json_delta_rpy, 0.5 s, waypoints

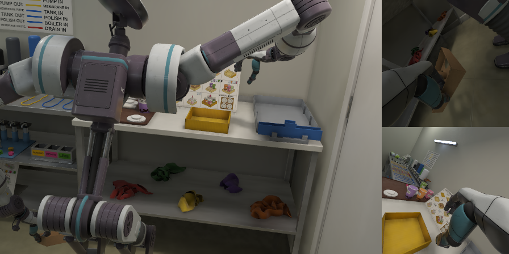R 632 -460 1080, 30 31 -90, 64 64 43, 74, tips 21 11 153, 30 105 154, 6 105 155. L 208 395 313, 13 11 -98, -66 75 0, 0, tips 21 -48 152, 30 -64 154, 6 -65 154. Base. Camera -1121 -403 1452, 93 10 -35, 13 -99 6

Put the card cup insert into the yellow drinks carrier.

{"right": {"position": {"x": 0.0, "y": 0.3, "z": 101.3}, "rotation": {"roll": -0.3, "pitch": 0.3, "yaw": 0.0}, "thumb": {"thumb_x": -0.5, "thumb_y": 0.1, "thumb_z": 0.0}, "index": {"index_x": 0.0, "index_y": 0.2, "index_z": 0.0}, "middle": {"middle_x": 0.0, "middle_y": 0.2, "middle_z": 0.0}}, "left": {"position": {"x": -2.9, "y": 1.0, "z": 112.7}, "rotation": {"roll": -0.6, "pitch": 1.8, "yaw": 0.2}, "thumb": {"thumb_x": 7.0, "thumb_y": -39.0, "thumb_z": -20.0}, "index": {"index_x": -1.4, "index_y": 28.0, "index_z": -14.9}, "middle": {"middle_x": 1.0, "middle_y": 13.0, "middle_z": -7.0}}}
